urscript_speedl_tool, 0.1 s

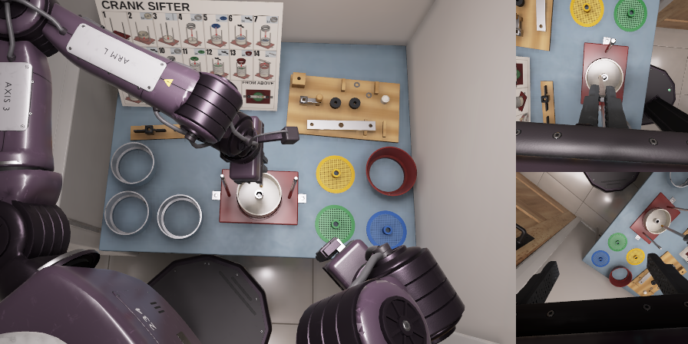R 125 589 -12, 0 100 0, -66 0 75, 110. L 3 826 220, 26 97 -1, -4 0 -100, 7. Base. Camera 1109, 0 97 24, 100 0 0

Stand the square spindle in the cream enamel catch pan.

speedl(in_tool([0.000, -0.005, 0.001, 0.00, 0.00, 0.00]), a=5) # right
rq_move(0) # right
speedl(in_tool([-0.021, 0.038, 0.031, 0.00, 0.00, 0.00]), a=5) # left
rq_move(254) # left
set_base([0.000, 0.000, 0.00])
